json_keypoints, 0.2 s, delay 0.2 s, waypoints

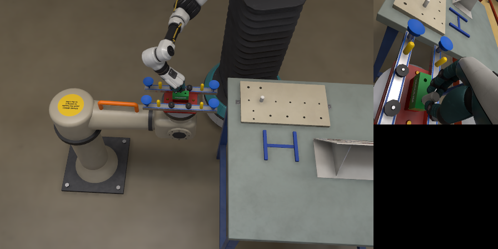R 429 -548 973, 0 -2 -100, 49 87 -2, 10, tips 16 32 124, 23 58 126, 6 57 125, -10 43 56, -22 42 51. Base. Camera 1438 -710 2524, -46 10 -88, 17 98 2
{"arm": {"points": [429.2, -544.8, 1092.6, 421.3, -560.8, 973.0, 436.4, -534.4, 972.3], "thumb": [15.8, 31.8, 124.1], "index": [23.2, 57.7, 125.7], "middle": [5.9, 56.8, 125.1], "ring": [-10.1, 42.8, 55.9], "little": [-21.7, 41.5, 51.1]}, "base": [0.0, 0.0, 0.000]}

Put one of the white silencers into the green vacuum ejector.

{"arm": {"points": [431.8, -545.5, 1086.4, 425.7, -556.3, 966.6, 435.5, -538.9, 966.3], "thumb": [16.8, 41.4, 121.5], "index": [22.1, 52.3, 124.0], "middle": [5.8, 52.1, 123.1], "ring": [-10.3, 43.0, 55.5], "little": [-21.3, 41.5, 51.2]}, "base": [-0.4, -0.5, -0.001]}
